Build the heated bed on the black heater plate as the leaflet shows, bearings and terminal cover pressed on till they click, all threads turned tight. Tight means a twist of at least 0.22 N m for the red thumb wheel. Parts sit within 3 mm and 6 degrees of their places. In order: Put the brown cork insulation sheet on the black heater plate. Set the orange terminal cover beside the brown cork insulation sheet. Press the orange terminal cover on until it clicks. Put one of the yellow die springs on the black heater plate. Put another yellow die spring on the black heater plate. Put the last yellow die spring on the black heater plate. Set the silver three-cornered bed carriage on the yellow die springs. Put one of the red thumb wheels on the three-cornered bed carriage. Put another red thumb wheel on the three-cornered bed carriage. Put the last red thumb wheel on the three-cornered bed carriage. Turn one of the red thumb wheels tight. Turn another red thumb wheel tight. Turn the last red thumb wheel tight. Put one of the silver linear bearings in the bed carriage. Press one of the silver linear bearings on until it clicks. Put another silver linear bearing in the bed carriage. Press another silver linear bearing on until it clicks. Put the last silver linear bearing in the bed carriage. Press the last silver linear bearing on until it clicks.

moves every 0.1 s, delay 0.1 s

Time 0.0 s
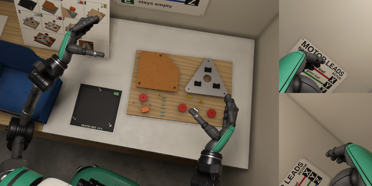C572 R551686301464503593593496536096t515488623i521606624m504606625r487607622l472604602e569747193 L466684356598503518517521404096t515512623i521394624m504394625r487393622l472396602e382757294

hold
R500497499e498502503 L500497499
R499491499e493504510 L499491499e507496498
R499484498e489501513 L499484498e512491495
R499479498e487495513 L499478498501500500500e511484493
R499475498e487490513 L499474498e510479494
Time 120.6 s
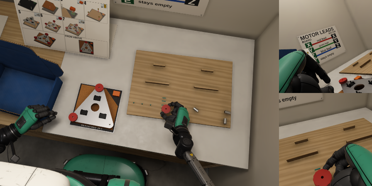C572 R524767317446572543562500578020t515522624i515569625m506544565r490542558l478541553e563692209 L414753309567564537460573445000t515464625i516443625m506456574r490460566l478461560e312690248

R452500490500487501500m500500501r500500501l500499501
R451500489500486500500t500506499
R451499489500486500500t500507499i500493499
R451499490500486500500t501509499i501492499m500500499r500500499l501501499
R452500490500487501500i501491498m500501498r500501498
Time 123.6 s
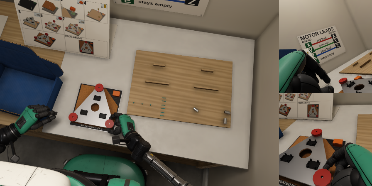C572 R467773304431572510514500599022t516521624i515571626m506544566r490542559l479541553e556713220 L414753309567564537460573445000t515464625i516443625m506456574r490460566l478461560e312690248

Rt500498500i500502500
Rt500498500i500502500
Rt500498500i500502500
Rt500499500i500502500m500500502r500499501l500500501
Ri500502500m500499505r500500502l500498503
Rt499500500m500500506r500501503l501498503
Rm500500505r500500503l501498503
Rm500500504l500500502
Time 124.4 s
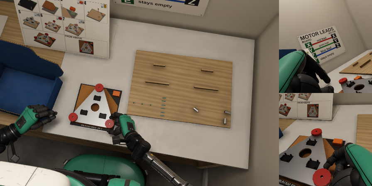C572 R467774304431572509514500599026t516519624i515575626m506544571r490542561l479539556e556713220 L414753309567564537460573445000t515464625i516443625m506456574r490460566l478461560e312690248

Rr500500502l500500502
Rr500500502
R502496500l500500502 L505500504496500500500t500494500i500504501
R507488499 L513500511489499499500
R509485499500498497500t500498500i500501500r500499501 L519499516484499499500t500494500i501506500
R506488500501495491500 L521499517483499499500t501493498i502510497l501500499
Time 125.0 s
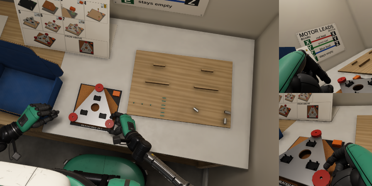C572 R469771303431572510514500599026t515519624i515575626m506544574r490542564l478538559e558711219 L416753311567566532461569440000t515460625i516445627m506456574r490460566l478461560e312693248

R501492501501494488500i500501500 L518500515484499499500t502481492i504522491m500500498r500500498l501500498
R498494500501493488500r500499501 L514501512485500498500t501487495i502515495m500500497r500500497l501500497e507516508
R498495500501493488500 L513501511486500498500t500496498i500505498m500500497r500500497
R498495501500494488500 L514502511486500498500t501497499i501504499m500500497r500500497l500500497
R497495501500494488500 L514503512486499499500m500500497r500500497
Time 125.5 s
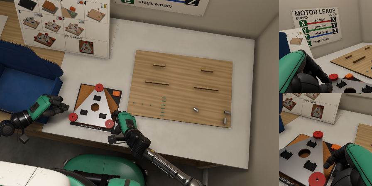C572 R470767303445584504503496600028t515517624i515576626m506544574r490540566l478539560e560707225 L426754318569571512463550422000t514458624i516448626m506456571r490460564l479461557e316702252

R497496500501493488500 L514508513485499499500m500500497l500499498
R496496500501492487500e497504513 L515514514484499499500t501496498r500499498
R495496501501492486500 L515519513483499499500
R494496501501492485500 L512522511482499499500
R493498501501492485500 L509524509482499499500r499500500
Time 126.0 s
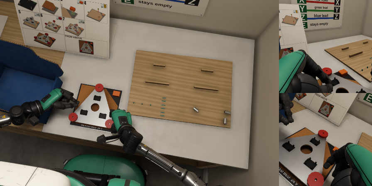C572 R469766303469595500487496599028t515517624i515576626m506544574r490540566l478539560e557711232 L435761324571569491465524410000t515459624i517448626m506456568r490459560l479460555e324701273

R493499501501492485500 L509524509482499499500i501503499
R494499501501492485500 L508522508485500499500
R493499500501492485500 L505518506490500500500t500496499
R494499500501493487500 L503514503494500500500
L501510500t500496498i500501499m500500501r500500501l500500501
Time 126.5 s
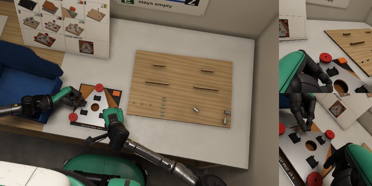C572 R467765304494600499474499596028t515517624i515576626m506544574r490540566l478539560e552717240 L439771327573563474465502406000t515460624i518449625m506456568r490459560l479460555e330700282

L500507499t501496499
Lt500496499i500500499m500500502r500500502l500501502
Ll501501501
Lt500496498i500499500m500500502
Li500498500r500500501l501500501
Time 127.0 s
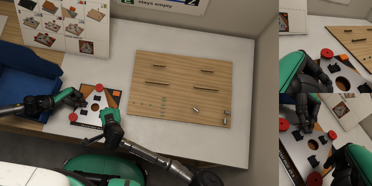C572 R467765304500600500471500596028t515517624i515576626m506544574r490540566l478539560e551718242 L439775327573563473465500406000t514461625i518450625m506456570r490459562l478461556e332702283

Lm500500502r500500501
Lt500495499i500500499m500500501
Lt500494499m500500499r500500499l500500499
Ri500502500 Lm500500498
Rt500494501i501508501m499500510 Lt500496498i500499500
Rt500484501i504516501m498512532 Lt500497498i500498500
Rt500476499i505524499m499541547 Lm500500501r500500501l501500501
Rt500477498i506521498m500555538 Lt500495499i500499500l501500500
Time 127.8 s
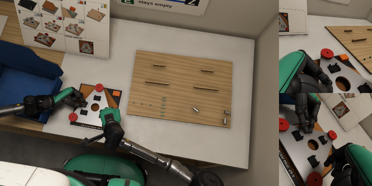C572 R467765304499600500471500596038t515511625i516584627m506544587r490540566l478539560e551718242 L439775327573563473465500406000t514461624i518450625m506456570r490460562l478460556e332702283

Ri505513498m502549519 Lm500500499r500499499
Rm502528503 Ll500499499
Lt501496498
Li500498500
Lm500500501
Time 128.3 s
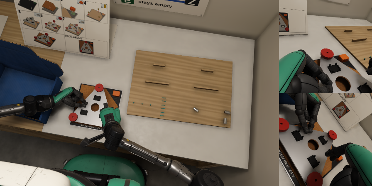C572 R467765304499600500471500596096t515488623i523606624m507605625r490540566l478539560e551718242 L439775327573563473465500406000t514461624i518450625m506456569r490459561l479460556e332702283

Li500499500m500500501
L500501500m500500499
L500504500m500500499
L500506500r500500499l500500499
L500507500t500491497i501504498
L500508500t501475488i505520488
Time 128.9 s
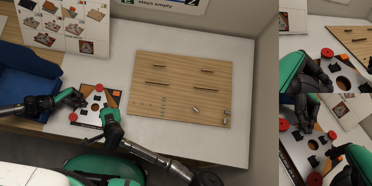C572 R467765304499600500471500596096t515488623i523606624m507606625r490540566l478539560e551718242 L439776327573563473465500406000t516461623i518450625m506456569r490459561l478460555e332703283

L500508500t503462478i508532476m500500498r500499499l501500499
L500508500t503459475i509535473m500500497r500499497l500499498
L499510499
Lt504460476i509536474m500500497r500499497l500499498
Li509537474l500500498
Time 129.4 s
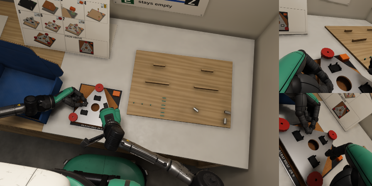C572 R467765303499600500471500596096t515488623i523606624m507606625r490540566l478539560e551718242 L439776328574562473465500406000t517458622i517451624m506456566r490458558l478459553e332704282

Lt504460476m500499498r500499498
Lt504460476i509538474m500499498l500500499
L500510499t504460476i509539473
R500500502500494500500t500504501i500495501m500495500
R500501502500482500500t500510501i500490501m500489500 Lt504460476
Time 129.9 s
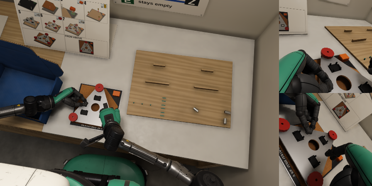C572 R467765303499600500471500596096t515488623i523606624m507606625r490540566l478539560e551718242 L439776327574562473465500406000t517456623i517449625m506455563r490457556l478458551e332704282

R500501502500473500500t500514501i500488500m500488500 Li509541472
R500500501500469500500t500513500i500489500m500488500 Li509542472
R501500502500469501500t500511500i500489500m500488500
R501500502499469501500t500512500i500487500m500488500 Lt504460475
R501500502499469500500t500513500i500488500m500488500
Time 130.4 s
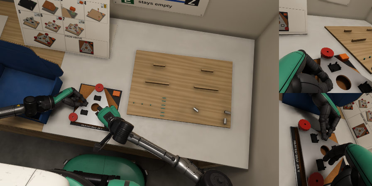C572 R466766303500600500431500573069t515505624i523589625m507589625r490540566l478539560e555710243 L439776327574562473465501406000t517455623i517448626m506455563r490457556l478458551e332704282

R501500502499468500500t500503500i501500500m500499500 Lt504461476
R501500502499468501500t500507500i500499500m500497500r500500499l501501499 Lt504463477i509541473
R501501502499468501500t500501500i500496500m500496500r499500500l500501500 L501510501t504463478
R500501502500469501500t500503500i500495500m500495500
R500500501500469500500i500499500m500499500
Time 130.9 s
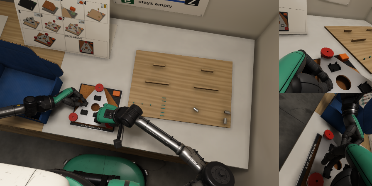C572 R466766303501600499403501523048t515517625i523579625m507579625r490540566l479539559e555707249 L439776327574562473465501406000t517455623i517448626m506455563r490457556l478458551e332704282

R501500501499469500500t500507499i500498499m500497499r500500499l501500499 L500510500t503463478i508539475m500500501
R501500501499468500500t500501500i500499500m500499500r501500500l501500500 Lt503464479i508538476
R500500502500469500500t500505499i500496499m500496499r500500499l501500499e486502523
R500500502500469500500t500497500i500500501m500500501r500500501l500500501 Lr500500501
R501501502499469500500
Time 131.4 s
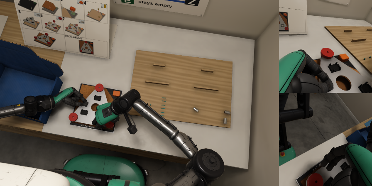C572 R466766303500600500406500466040t515520624i524575625m507575625r490540566l479539559e549709259 L439776327574562473465501406000t518456624i517449626m506455563r490457556l478458551e332704282

R501502501499469500500
R500505501500469500500
R500508501500469500500
R501510501500469499500
R501510502500469499500
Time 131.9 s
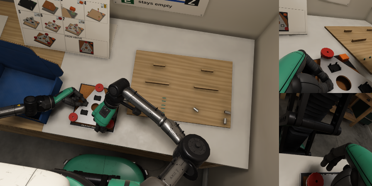C572 R467768303500600500440500420043t515518624i524576626m507575626r490540566l479539560e539711270 L439776327574562473465501406000t518456624i517449626m506455563r490457557l478458551e332704282

R500511502500469499500e479498518
R500511502500469500500
R501509502500475500500t500505500i500493499m500494499
R501505501500487500500
Ri500494500m500494500
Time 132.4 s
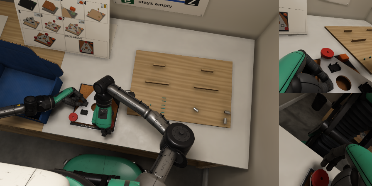C572 R467773303500600500490500400041t515518624i524575626m507574626r490540566l479539560e529711279 L439776327574562473465500406000t518456624i517449626m506455563r490457557l478458551e332704282

Rt500498500i500496500m500496500
R500500501499500499500i500496500m500496500
Rm500495500
R500501501500500500500t500505499m500498499r500500499l500500499
Rt501511499i499496499m500497499r500500497l500500498
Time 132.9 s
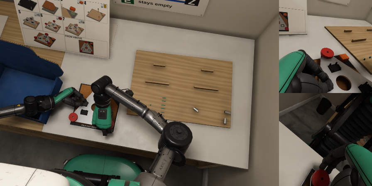C572 R467773303501600499494500400034t515518624i524568626m507567625r490540566l479539560e528711279 L439776327574562473465501406000t518456624i517449626m506455563r490457557l478458551e332704282

R501500502t501516497i499493498m499495497l501500497
Rr500500497
R500500501500511500500i499492498m500493498r500500497l501501497
R500500501500532500500t501514498m500493498r500500497
R500501501500549500500r500500497l500500498
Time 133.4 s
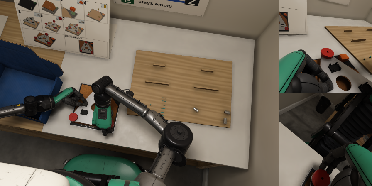C572 R467773303501600500488500401031t515521624i524567625m506567625r490540563l479540556e529711278 L439776327574562473465500406000t518456624i517449626m506455563r490457557l478458551e332704282

R500501501500556501500r500500497l500500498e535502468
R500501502500557501500
R501501502500557501500t503515497r500501497l500501498
R501501501500557500500
R501501501500557500500
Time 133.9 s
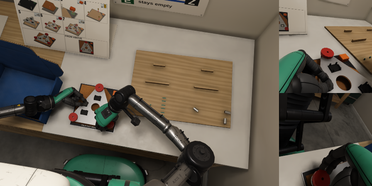C572 R466773303501600499411501454031t514521624i524566625m506566625r490540559l478540553e545712262 L439776327574562473465501406000t518456624i517449626m506455563r490457557l478458551e332704282

R501501501501556501500r500501499l500501498
R501501500501554501500e513504463
R500501499500552501500e501521460
R500502499500553500500r500501499e491529463
R500502499500554499500
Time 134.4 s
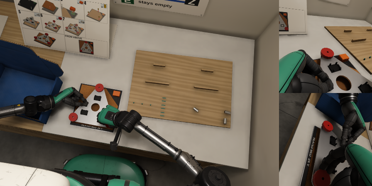C572 R466773303500600499419501559031t513522624i524567625m506567625r490542557l478542551e552717239 L439776327574562473465500406000t518456624i517449626m506455563r490457557l478458551e332704282

R500501500501556500500
R500501500501557500500
R500501499500557499500t506513498i499491498r499501500
R500501499500557499500
R499501499500558499500
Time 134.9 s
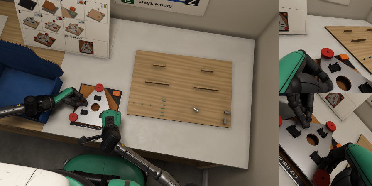C572 R467772304499600500498500600030t514522624i524567626m506568625r490542556l478542551e539733232 L439776327574562473465500406000t518456624i517449626m506455563r490457557l478458551e332704282

R499501499499552499500e439530507
R498500499499532499500 Li508538476
hold
hold
R501500501500500500500
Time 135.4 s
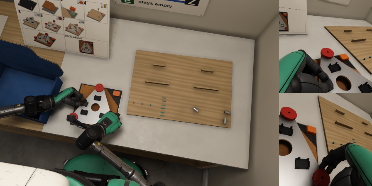C572 R467772304499600501564500577030t516523624i524568626m506568625r490543556l478542551e516746232 L439776327574562473465500406000t518456624i517449626m506455563r490457557l478458551e332704282

R500500501 Li508537477l501500501
Rt501513497
Lt503465480
hold
R500500501
Li508536477
Lt503466479
hold
Lt503465477i508536476
Lt504462473i509538472
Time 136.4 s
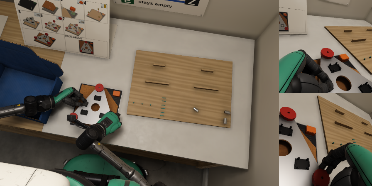C572 R468772304499600501564500577030t516522624i524568626m506567625r490543556l478542551e517746232 L439776327574562473465500406000t518457624i517449625m506455563r490457557l478458552e332704282

Lt504463473r499500499l500500499
Lt504464474i509536473m500500499
Rt500510498i498492498m500495499 Lt504463475i509537473
Rt500503499i499497499m500498499 Lt505463476i509538473r500500499
Rt500499500i500501500m500501500 Lt505463477i509539473
Rt500499500m500501500
Rt500498500i500502500m500502500 L499510499t505462477i509540473
Rt500498500i500502500m500502500 L499511499
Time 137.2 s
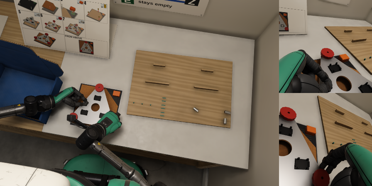C572 R468772304499600501564500577034t516520624i524569626m506569625r490543556l478542551e517746232 L439776327574562473465501406000t516455622i517449625m506455563r490457556l478458551e332704282

Rt500496500i500506500m500506500r500499501l500499501 Lt505462477
Rt500498500i500506499m500507499r500500503 Li509542472
R501501502t499500500i500504500m500504500r500499504l501498505
Ri500501500r501497505l501499504 Lt505462476
R501500502500496500500i500499500r500498506l501499506 L500510500i509543471
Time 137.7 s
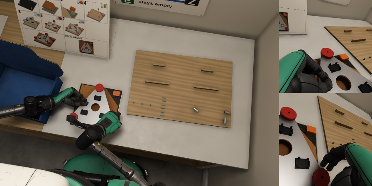C572 R467772304499600501563499577043t515518624i524576626m506576625r490542559l478540554e517746232 L439776327574562473465501406000t517454623i517448626m506455563r490457556l478458551e332704282

R500497502499477500500
R499494502499456500500r500501503l500499504
R500494501500446500500r500500502l500500502e559467499
R500496501500443500500e560459503
R500498501499442501500
